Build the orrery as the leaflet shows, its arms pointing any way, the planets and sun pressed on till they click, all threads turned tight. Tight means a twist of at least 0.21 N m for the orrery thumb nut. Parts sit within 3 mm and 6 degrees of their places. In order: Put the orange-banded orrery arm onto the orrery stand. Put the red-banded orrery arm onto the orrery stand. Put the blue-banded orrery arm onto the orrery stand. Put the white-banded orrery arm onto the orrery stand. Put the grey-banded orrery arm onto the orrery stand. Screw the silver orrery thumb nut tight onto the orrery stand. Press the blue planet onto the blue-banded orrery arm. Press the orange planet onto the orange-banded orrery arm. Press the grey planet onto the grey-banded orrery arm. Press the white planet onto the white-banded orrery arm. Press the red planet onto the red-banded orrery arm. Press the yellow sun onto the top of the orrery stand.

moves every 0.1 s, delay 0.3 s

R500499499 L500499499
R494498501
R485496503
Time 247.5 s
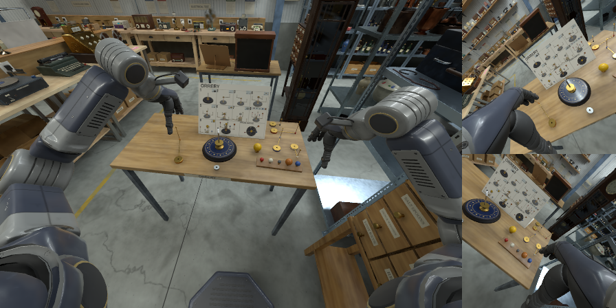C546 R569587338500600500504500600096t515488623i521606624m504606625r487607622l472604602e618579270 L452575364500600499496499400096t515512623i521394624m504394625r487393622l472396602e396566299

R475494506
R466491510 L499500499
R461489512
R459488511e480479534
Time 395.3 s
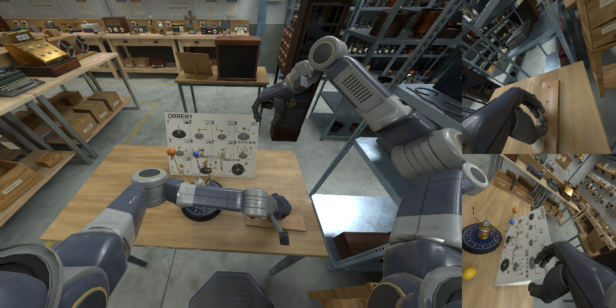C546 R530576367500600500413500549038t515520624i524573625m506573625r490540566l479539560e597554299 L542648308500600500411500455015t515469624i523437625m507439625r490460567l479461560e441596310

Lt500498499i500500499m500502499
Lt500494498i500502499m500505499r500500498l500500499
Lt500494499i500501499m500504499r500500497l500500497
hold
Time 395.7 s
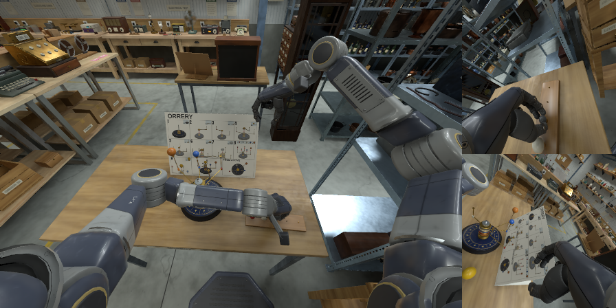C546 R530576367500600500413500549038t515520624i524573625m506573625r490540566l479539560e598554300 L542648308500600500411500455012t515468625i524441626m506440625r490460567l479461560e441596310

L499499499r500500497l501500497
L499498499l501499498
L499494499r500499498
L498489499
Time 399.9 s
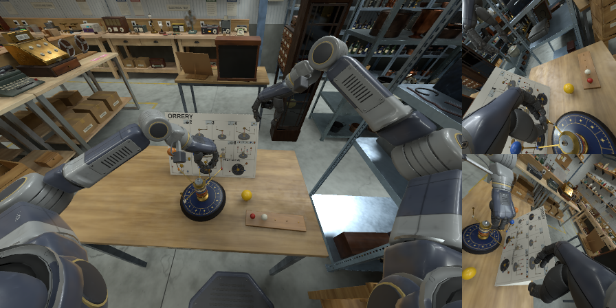C546 R530576367500600500413500549038t515520624i524573625m506573625r490540566l479539560e598554299 L478609341500600499411500455010t515468624i524442625m506442626r490458560l479460554e391578291

L500497499
L500499499
hold
L500501499
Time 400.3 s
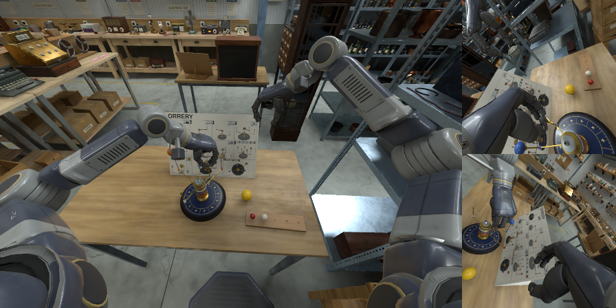C546 R530576367500600500413500549038t515520624i524573625m506573625r490540566l479539560e598554299 L478606341500600499411500455010t515468624i524442625m506442626r490458560l479460554e391575292

L501505500
L501510500
L500510500
L500507499
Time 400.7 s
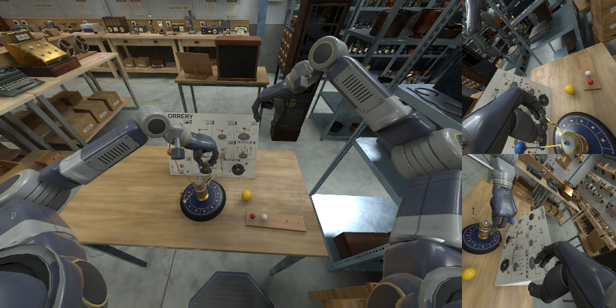C546 R530576367500600500413500549038t515520624i524573625m506573625r490540566l479539560e598554299 L478606341500600499411500455010t515468624i524442625m506442626r490458560l479460554e391575292

L500503499
L500502499
Lt501495499
Lt501494499
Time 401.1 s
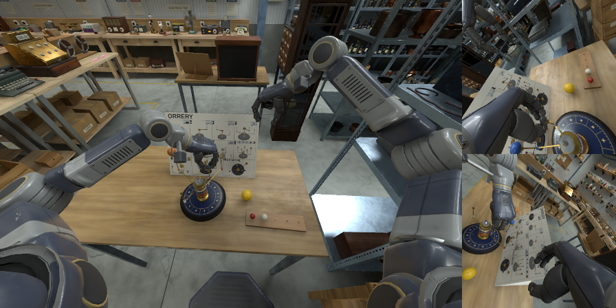C546 R530576367500600500413500549038t515520624i524573625m506573625r490540566l479539560e598554299 L479610342500600499411500455009t515467624i524442625m506443625r490458560l479460554e391578291

Lt501495499m500502499
Lt500498500i500501500m500501500
L499502498t499501500i500499500m500499500
Lt499502500i500497500m500497500
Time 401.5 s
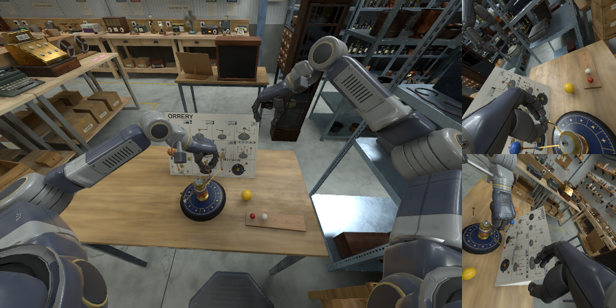C546 R530576367500600500413500549038t515520624i524573625m506573625r490540566l479539560e598554300 L479610342501600500411500455009t516468625i524442625m506444625r490458560l479460554e391578291

L499501498t499503499i500496500m500496500
L499497498t500504499i500496500m500495500
L500494498i500495500m500492500r500500502l500500502
L500492499t500501500m500494500r500502503
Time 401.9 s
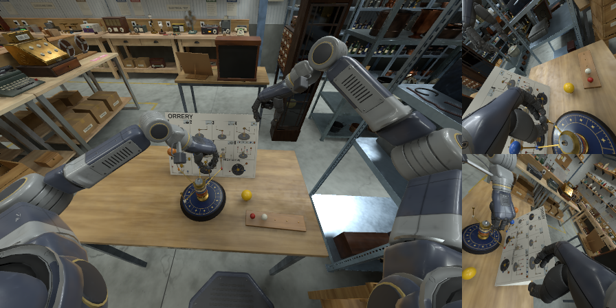C546 R530576367500600500413500549038t515520624i524573625m506573625r490540566l479539560e598554300 L478610342500600499411500455013t515469625i524441625m506443625r490458560l479460554e391578291

L501491499r500501505
L501494499r500501503l500500502
Lr500500502
Lr500500501l500500502
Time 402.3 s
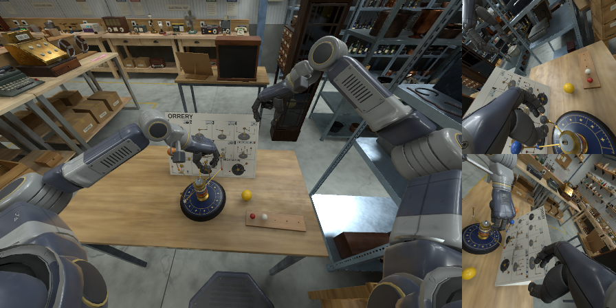C546 R530576367500600500413500549038t515520624i524573625m506573625r490540566l479539560e598554299 L478608341500600499411500455023t515473624i524435625m506435625r490459562l479460556e391577291

Lr500500501
Lt500496500i500504500m500503500l500501502
Lt500495500i500505500m500504500
L500499499i500505500m500504500
Lt500496500i500505500m500504500
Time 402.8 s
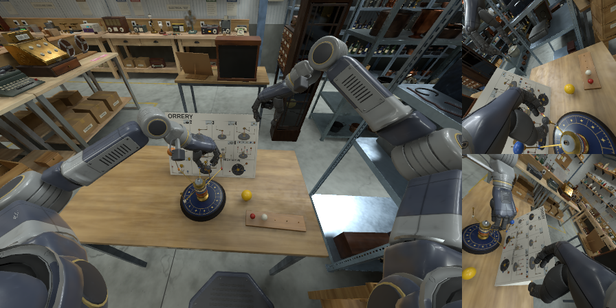C546 R530576367500600500413500549038t515520624i524573625m506573625r490540566l479539560e598554299 L478607341500600499411500455023t515472624i524435625m506434625r490460566l478460558e391577291

Lt500496500i500505500m500504500
Lt500496500i500505500m500504500
Lt500496500i500506500m500504500
Lt500496500i500506500m500504500
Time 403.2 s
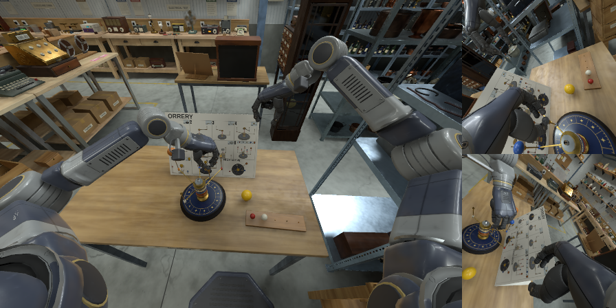C546 R530576367500600500413500549038t515520624i524573625m506573625r490540566l479539560e598554299 L478607341500600499411500455011t515467624i524441626m506439625r490460566l478461560e391577291

Lt500496500m500504500
Lt500496500m500504500
L500500499t500496500m500505500
L500503499t500497499i499502499m500501500
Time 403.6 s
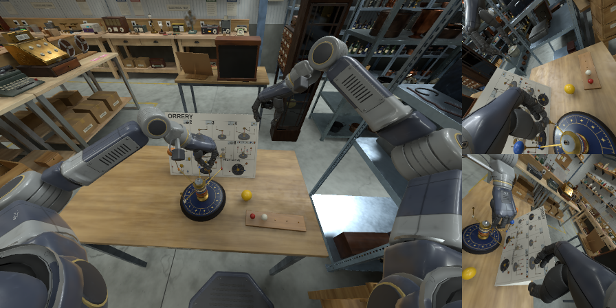C546 R530576367500600500413500549038t515520624i524573625m506573625r490540566l479539560e598554299 L478607341500600499411500455001t515462624i524448626m506444625r490460566l478461560e391577291

L500506498t501490497i498506498m500504498r500500498l501500498
L500508498t501483493i497509496m499507496r500500497
L499511498t502479491i497511496m499509496l501499497
L499512498500500501500t502484493m499507497r500500497
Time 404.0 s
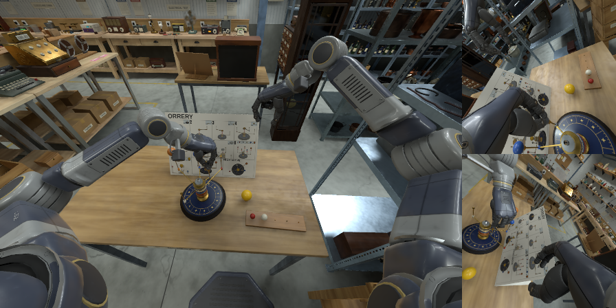C546 R530576367500600500413500549038t515520624i524573625m506573625r490540566l479539560e598554299 L478608342501600500411500455000t515459624i524449625m506448625r490460566l478461560e391577291

L499513499t501490496i499508497m500502499r500500497l500500498
L500513499t501494498i499506498m500499500l500500498
Lr500499499
hold
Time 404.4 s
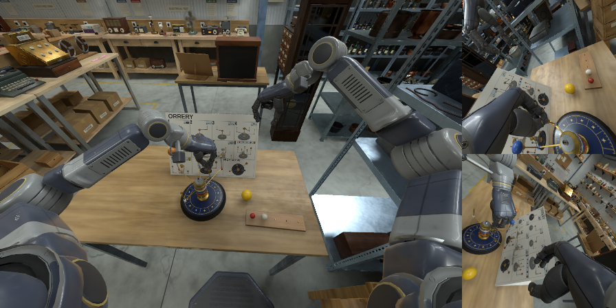C546 R530576367500600500413500549038t515520624i524573625m506573625r490540566l479539560e598554300 L478608342501600501411501454000t515457624i524449626m506451623r490460562l479460556e391578292

hold
L500507499t501494498l500500501
L500501499t501500500i500498500m501494502r500500502e499495501
L500494499t500512501i500487501m501485503r500501503l500500503e501493503
L502490497t500520501i500479501m501480502r500502503l500501504e501494503
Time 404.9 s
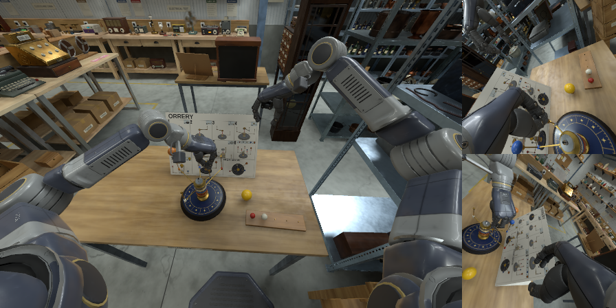C546 R530576367500600500413500549038t515520624i524573625m506573625r490540566l479539560e598554301 L478608342501600501411501454000t515458624i524450626m506451623r490459561l479460555e391578292

L512493483500499500500t500519500i501480500m500483500r500501503e501496503
L524501469t500512500i499487499m500490500l500500502e504497506
L532510465501498500500
L537517468i499498499r500499501
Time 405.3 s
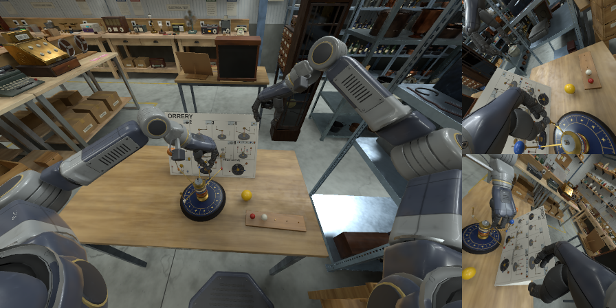C546 R530577367500600500413500549038t515520624i524573625m506573625r490540566l479539560e598554299 L478606341500600500411500454013t515467624i524441627m507437625r491460563l478461558e391576291

L539521472500498499500
L540523474500497499500
L541523476500497500500e532508524
L542523477500497500500
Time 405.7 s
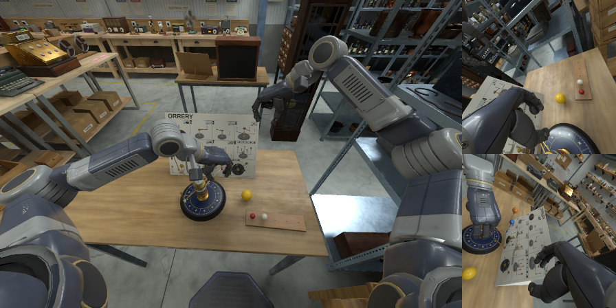C546 R530576367500600500413500549038t515520624i524573625m506573625r490540566l479539560e598554300 L491610328500600500412500452036t515479624i523428626m507428625r491460565l478461560e395576296

L542524480500497500500
L542525481500497500500
L541526484500497499500
L537527486500497499500e539517507
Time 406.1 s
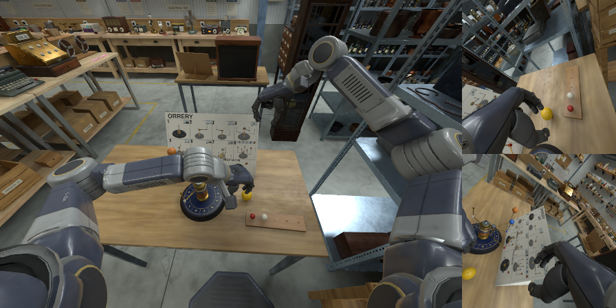C546 R530576367500600500413500549038t515520624i524573625m506573625r490540566l479539560e598554299 L509620318500600500414500449036t515479624i524428625m507427625r491460566l478461560e409581306

L527525490501497500500e530513503
L517520494501498500500e519512499
L508512496e509508498
L502504498500500499500e501502499
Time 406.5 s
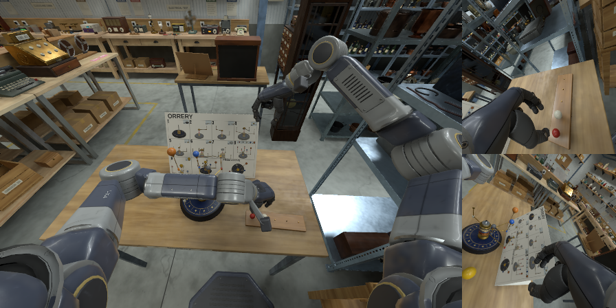C546 R530576367500600500413500549038t515520624i524573625m506573625r490540566l479539560e597554299 L527632311500600500417499445036t515479624i524428625m507427625r491460566l478461560e428589311

hold
hold
hold
L499499499
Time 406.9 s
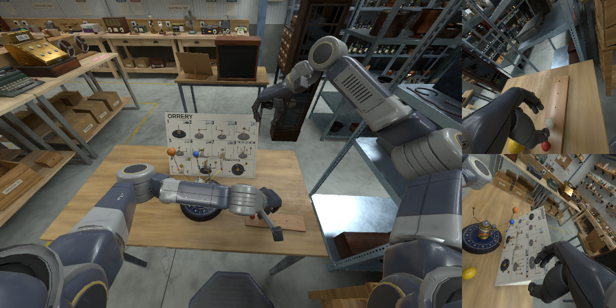C546 R530576367500600500413500549038t515520624i524573625m506573625r490540566l479539560e597554299 L532639309499600500418500443036t515479624i524428625m507427625r491460566l478461560e433592311

hold
L498498500
hold
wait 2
L503495509500499500500
